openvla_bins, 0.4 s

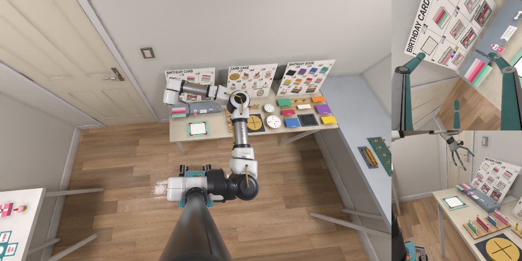R -151 -251 1004, -5 -24 97, 7 97 24, 175, tips 0 -96 200, 83 48 200, -83 48 200. Base. Camera 1095, 0 -36 -93

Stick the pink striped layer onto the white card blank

128 139 157 128 128 128 255 128 128 128 128 128 128 128 128 128 128 128 128
